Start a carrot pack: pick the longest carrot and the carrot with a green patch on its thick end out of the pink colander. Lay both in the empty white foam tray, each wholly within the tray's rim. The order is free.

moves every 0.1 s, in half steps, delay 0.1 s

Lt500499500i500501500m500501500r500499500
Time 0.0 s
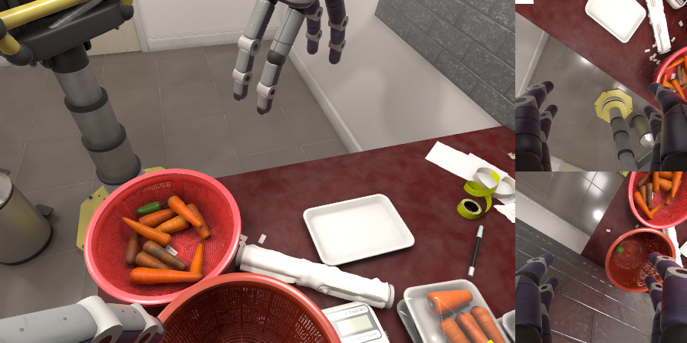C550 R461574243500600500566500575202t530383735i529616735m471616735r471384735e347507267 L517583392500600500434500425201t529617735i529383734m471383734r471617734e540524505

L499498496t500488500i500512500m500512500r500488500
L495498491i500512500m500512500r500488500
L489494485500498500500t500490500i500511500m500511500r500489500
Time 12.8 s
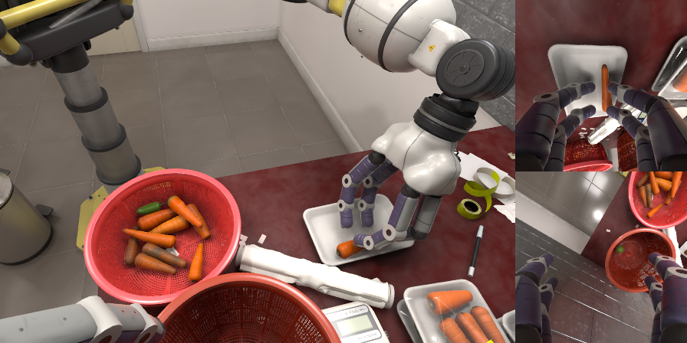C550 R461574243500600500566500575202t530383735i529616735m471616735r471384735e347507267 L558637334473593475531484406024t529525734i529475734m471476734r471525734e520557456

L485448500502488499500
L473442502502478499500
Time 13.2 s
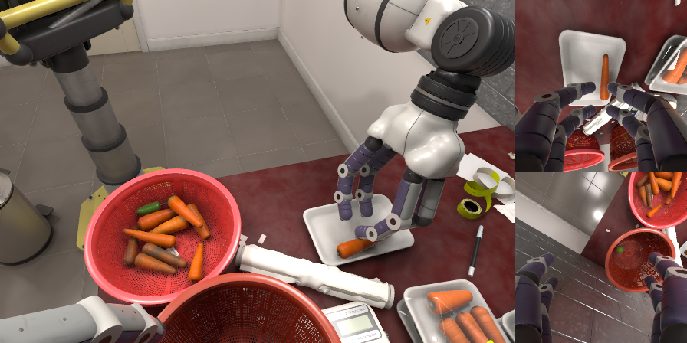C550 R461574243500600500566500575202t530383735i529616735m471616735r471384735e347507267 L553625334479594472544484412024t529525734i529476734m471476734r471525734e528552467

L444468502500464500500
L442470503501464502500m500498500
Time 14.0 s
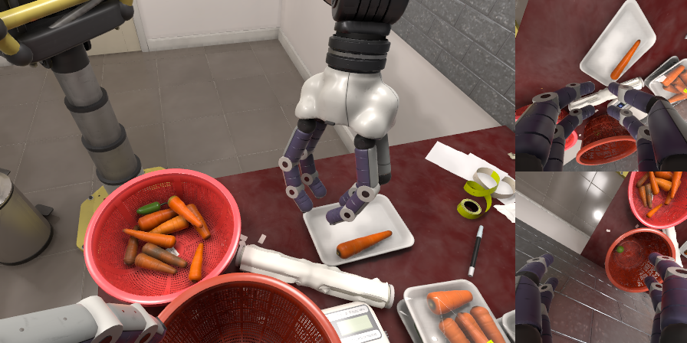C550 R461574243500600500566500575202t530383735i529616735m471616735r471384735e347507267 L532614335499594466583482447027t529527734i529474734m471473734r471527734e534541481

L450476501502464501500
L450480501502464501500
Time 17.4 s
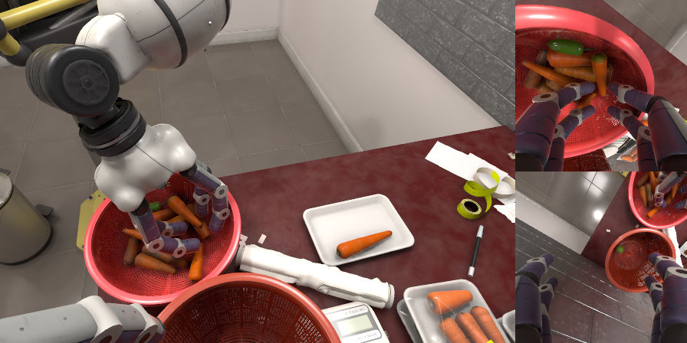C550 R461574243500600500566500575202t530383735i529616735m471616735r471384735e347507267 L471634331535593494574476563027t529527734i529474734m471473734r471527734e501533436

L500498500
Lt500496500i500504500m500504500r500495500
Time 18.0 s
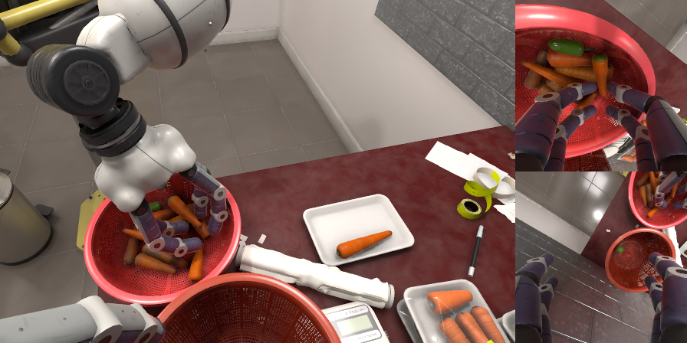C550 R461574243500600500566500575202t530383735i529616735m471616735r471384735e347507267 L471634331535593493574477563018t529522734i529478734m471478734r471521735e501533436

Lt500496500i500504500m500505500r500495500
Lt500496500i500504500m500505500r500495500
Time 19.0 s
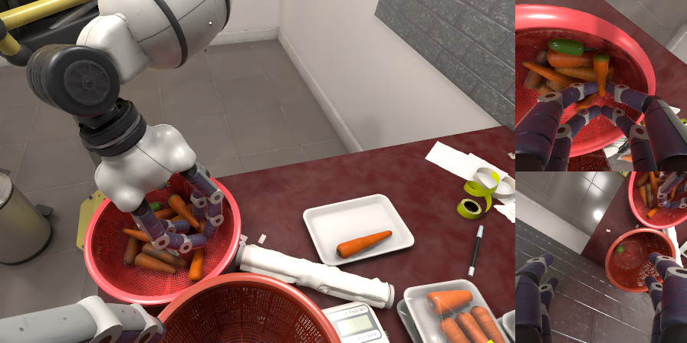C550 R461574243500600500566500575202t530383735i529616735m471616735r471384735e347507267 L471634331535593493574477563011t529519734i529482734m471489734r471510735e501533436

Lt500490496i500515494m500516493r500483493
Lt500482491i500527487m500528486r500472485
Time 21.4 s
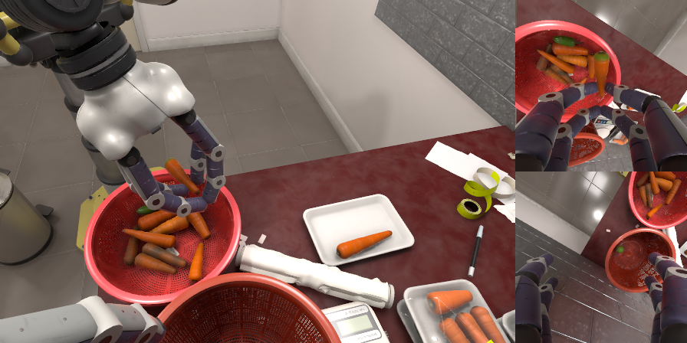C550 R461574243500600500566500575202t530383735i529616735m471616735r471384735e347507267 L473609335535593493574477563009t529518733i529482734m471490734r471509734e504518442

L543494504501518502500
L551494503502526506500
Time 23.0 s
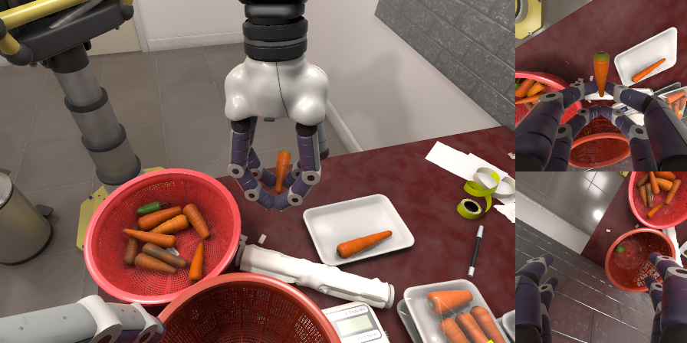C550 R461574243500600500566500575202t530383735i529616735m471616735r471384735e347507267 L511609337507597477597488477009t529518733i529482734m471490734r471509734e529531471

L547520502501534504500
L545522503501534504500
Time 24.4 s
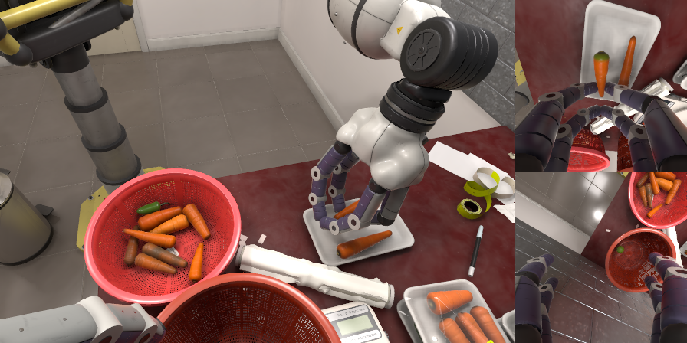C550 R461574243500600500566500575202t530383735i529616735m471616735r471384735e347507267 L543633338475596489540500408009t529518733i529482734m471490734r471509734e520553456

L502532499
L502524499
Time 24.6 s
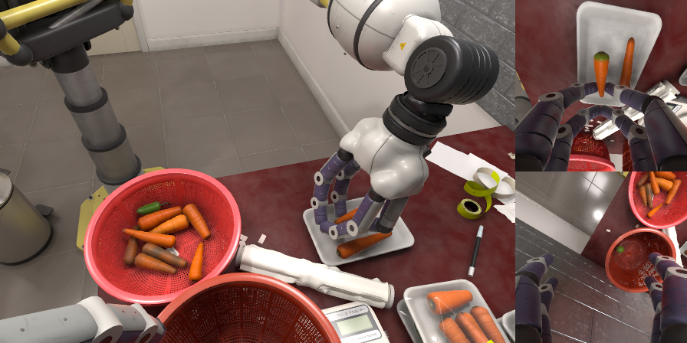C550 R461574243500600500566500575202t530383735i529616735m471616735r471384735e347507267 L543637338474596491536501407009t529518733i529482734m471490734r471509734e519555454

L500514500
hold
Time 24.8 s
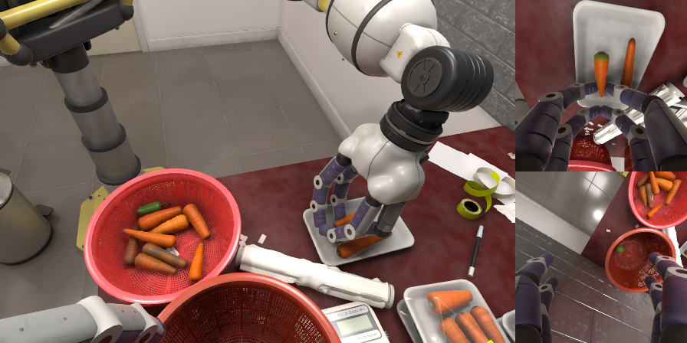C550 R461574243500600500566500575202t530383735i529616735m471616735r471384735e347507267 L543639338475596491536500407009t529518733i529482734m471490734r471509734e519556455

hold
hold
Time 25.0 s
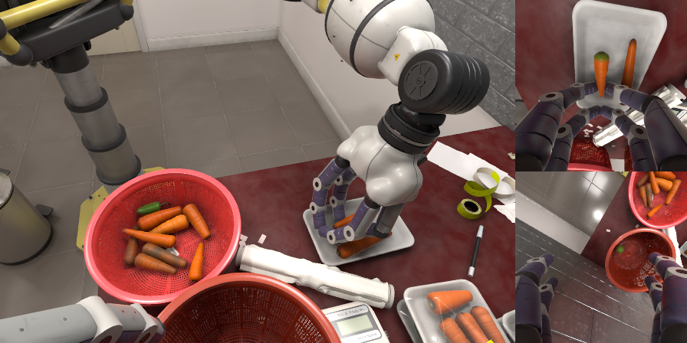C550 R461574243500600500566500575202t530383735i529616735m471616735r471384735e347507267 L543640338476597491537500407009t529518733i529482734m471490734r471509734e520556455

Lt500490496i500516494m500516493r500484493
Lt500499500i500501500m500501500r500499500
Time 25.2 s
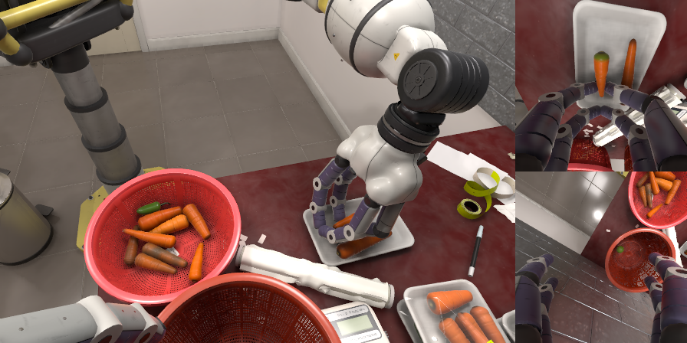C550 R461574243500600500566500575202t530383735i529616735m471616735r471384735e347507267 L543639338476597490537500407009t529518733i529482734m471490734r471509734e520556455

Lt500502500i500498500m500498500r500502500
Lt500504500i500496500m500496500r500504500
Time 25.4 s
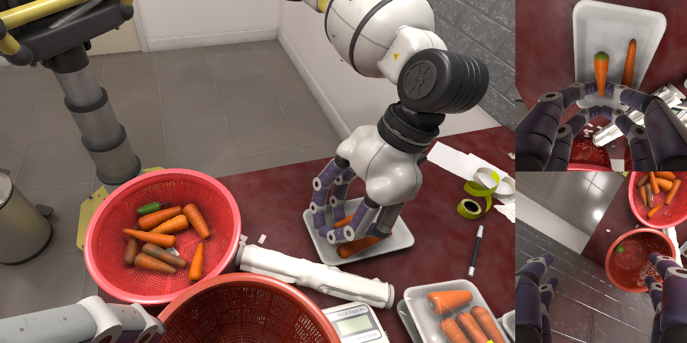C550 R461574243500600500566500575202t530383735i529616735m471616735r471384735e347507267 L543639338476597490537500407012t529519734i529481734m471489735r471510735e520556455

Lt500506500i500495500m500489500r500511500
Lt500507500i500494500r500511500
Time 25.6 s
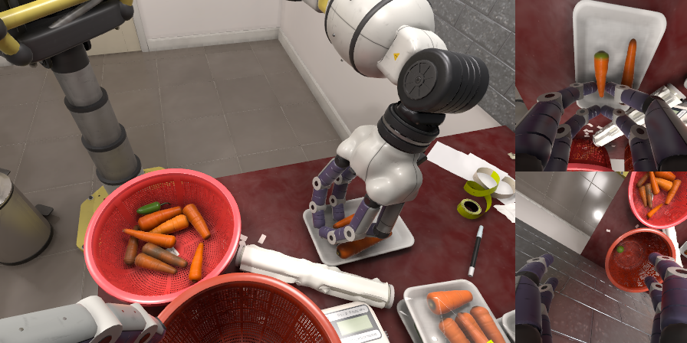C550 R461574243500600500566500575202t530383735i529616735m471616735r471384735e347507267 L543639338476597490537500407015t529520734i529480734m471487734r471512735e520556455

Lt500502500i500498500m500492500r500509500
Lt500498500
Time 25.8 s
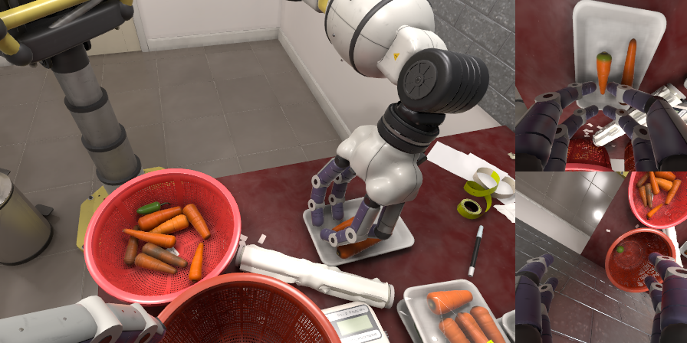C550 R461574243500600500566500575202t530383735i529616735m471616735r471384735e347507267 L543639338476597490537500407025t529526734i529475734m471479735r471521735e520556455

L500494500t500497501r500502500
L500480500
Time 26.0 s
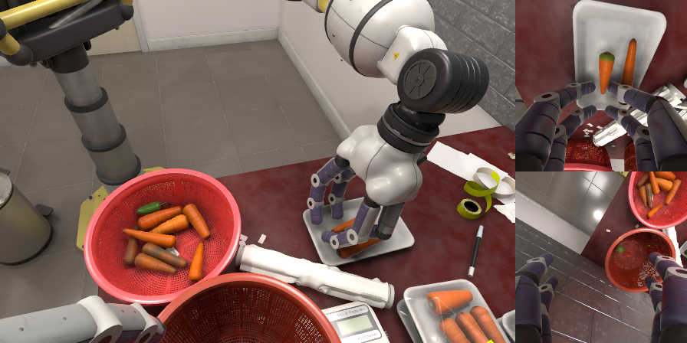C550 R461574243500600500566500575202t530383735i529616735m471616735r471384735e347507267 L543639338476597491537500407022t529524734i529476734m471477734r471523734e520556455

L500460500
L500442500
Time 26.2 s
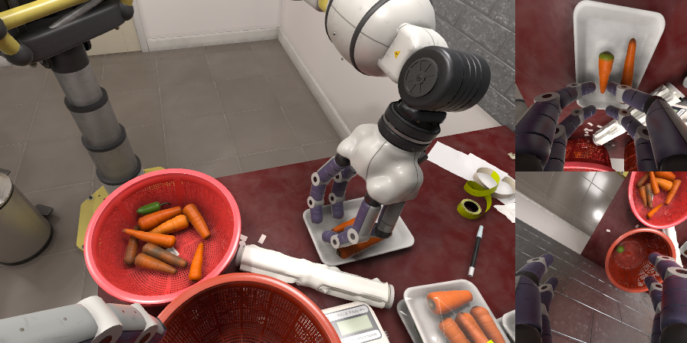C550 R461574243500600500566500575202t530383735i529616735m471616735r471384735e347507267 L543638338476597490537500407021t529523735i529476734m471477734r471523735e520555455

L496430507
L489424520
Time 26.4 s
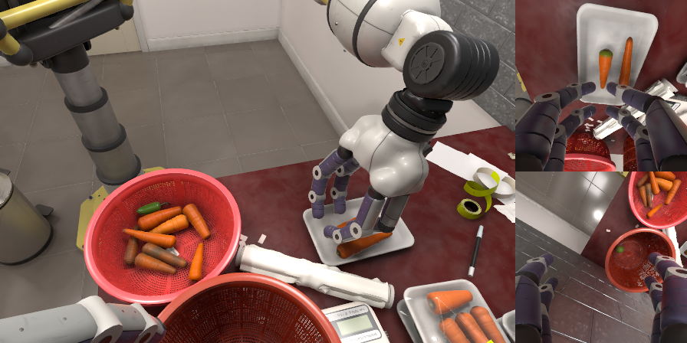C550 R461574243500600500566500575202t530383735i529616735m471616735r471384735e347507267 L543632338476597490537500407021t529523735i529476734m471477734r471523735e520552456

L481424533
L474426544
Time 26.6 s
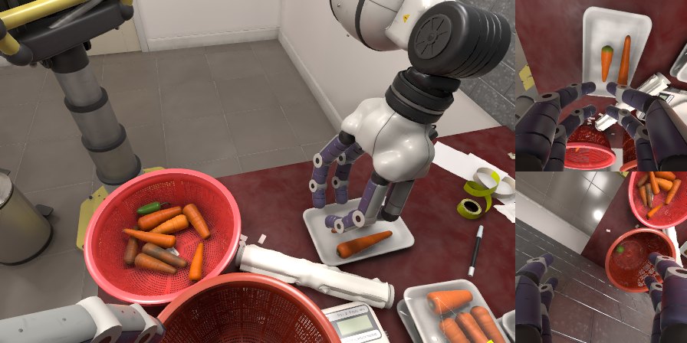C550 R461574243500600500566500575202t530383735i529616735m471616735r471384735e347507267 L541621340477597490537499407021t529523735i529476734m471477734r471523735e525546462

L469432547501502502500t500508500i500493501m500492500r500508500
L472440544
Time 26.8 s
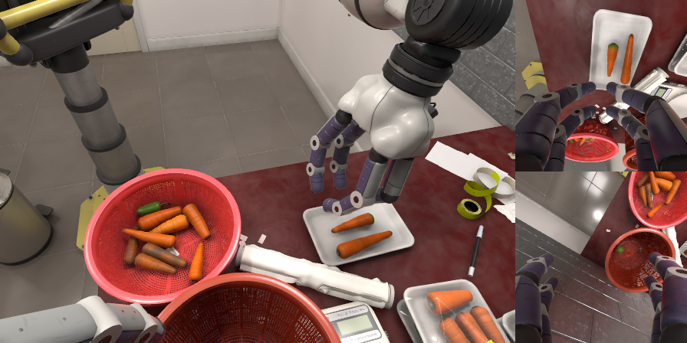C550 R461574243500600500566500575202t530383735i529616735m471616735r471384735e347507267 L539616344478597490537499407021t529523735i529476734m471477734r471523735e527544466

L478454536i500494500
L485468526
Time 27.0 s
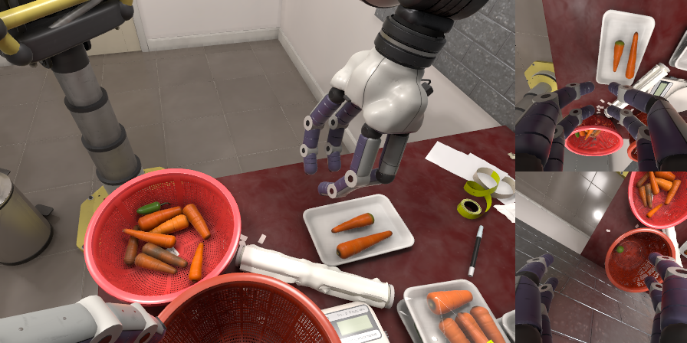C550 R461574243500600500566500575202t530383735i529616735m471616735r471384735e347507267 L535608350478597489537498407034t529530735i529470735m471470734r471530735e531540474

L491484513
L497496505
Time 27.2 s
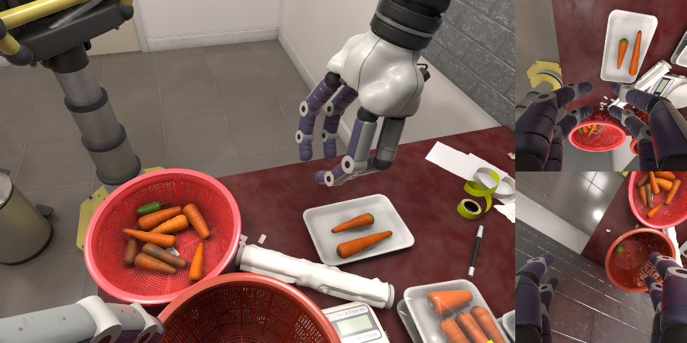C550 R461574243500600500566500575202t530383735i529616735m471616735r471384735e347507267 L534605352478597489537498407036t529531735i529469734m471469734r471531735e532539476

hold
hold
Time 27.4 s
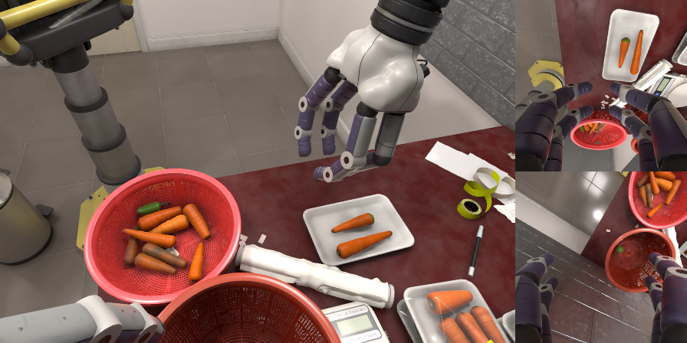C550 R461574243500600500566500575202t530383735i529616735m471616735r471384735e347507267 L534604352477597490537499407036t529531735i529469734m471469734r471531735e532539475

hold
hold
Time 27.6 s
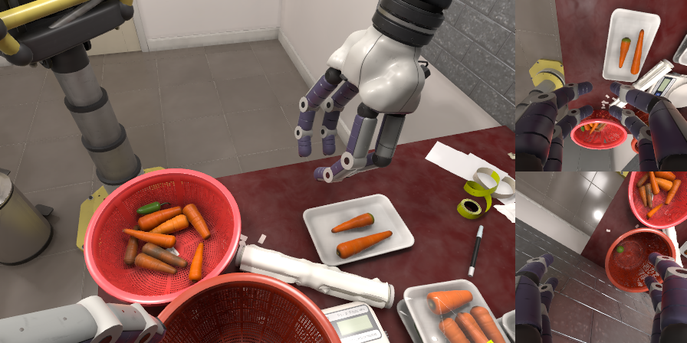C550 R461574243500600500566500575202t530383735i529616735m471616735r471384735e347507267 L534604352476597490536500407036t529531735i529469734m471469734r471531735e532539475

hold
hold
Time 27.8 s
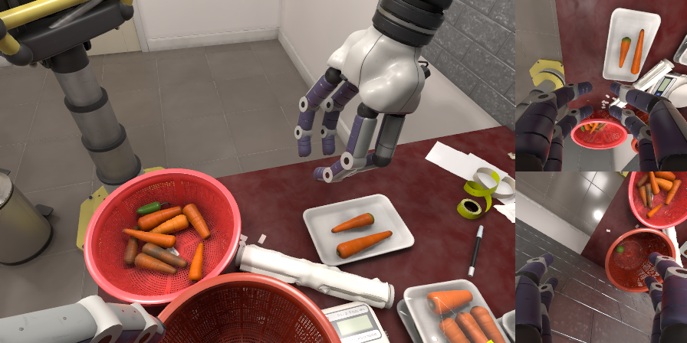C550 R461574243500600500566500575202t530383735i529616735m471616735r471384735e347507267 L534604352476597490536500407036t529531735i529469734m471469734r471531735e532539475

hold
hold
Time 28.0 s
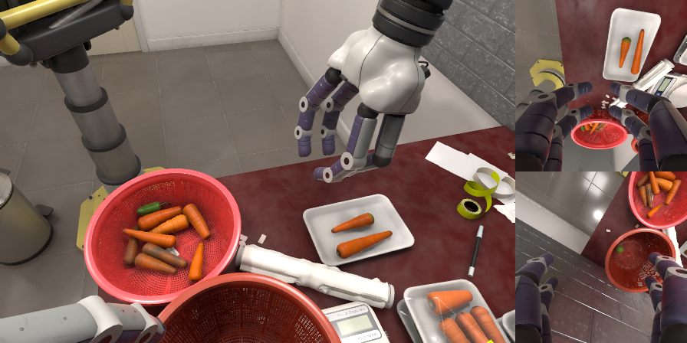C550 R461574243500600500566500575202t530383735i529616735m471616735r471384735e347507267 L534604352476597491536500407036t529531735i529469734m471469734r471531735e532539475

hold
hold
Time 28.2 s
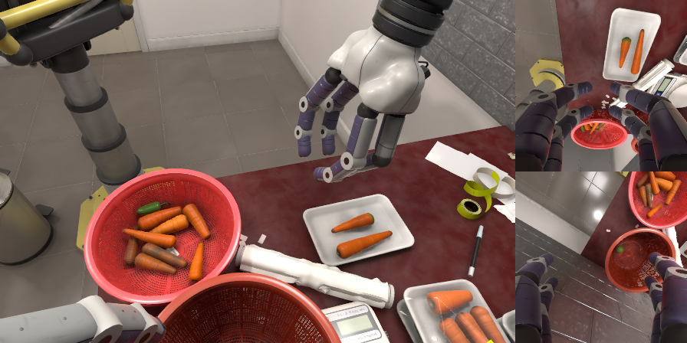C550 R461574243500600500566500575202t530383735i529616735m471616735r471384735e347507267 L534604352476597491536500407036t529531735i529469734m471469734r471531735e532539475

hold
hold
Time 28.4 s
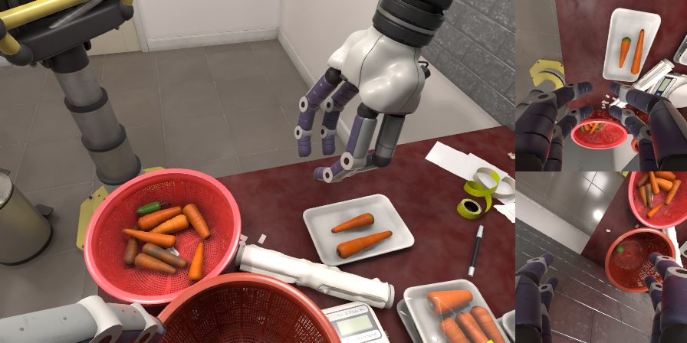C550 R461574243500600500566500575202t530383735i529616735m471616735r471384735e347507267 L534604352476597491536500407036t529531735i529469734m471469734r471531735e532539475

done
